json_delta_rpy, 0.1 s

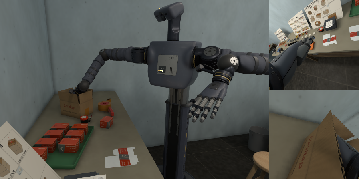R 321 -664 865, 2 -15 -99, 11 -98 15, 92, tips 15 -6 125, 21 101 125, 3 100 125, -13 101 121, -28 99 105. L 440 302 1062, 5 -1 -100, -98 21 -5, 29, tips 56 -104 74, 27 -144 97, 5 -153 102, -17 -145 97, -40 -124 84. Base. Camera 1092 430 1320, -80 -54 -25, -56 83 1

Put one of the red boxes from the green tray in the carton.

{"right": {"position": {"x": 0.1, "y": -2.1, "z": 0.9}, "grip": 0.75, "thumb": {"thumb_x": 0.0, "thumb_y": 3.0, "thumb_z": 0.0}, "index": {"index_x": 0.2, "index_y": -2.9, "index_z": 0.0}, "middle": {"middle_x": 0.0, "middle_y": -4.0, "middle_z": 0.0}, "ring": {"ring_x": 0.0, "ring_y": -3.0, "ring_z": 0.0}, "little": {"little_x": 0.0, "little_y": -2.0, "little_z": 1.0}}}
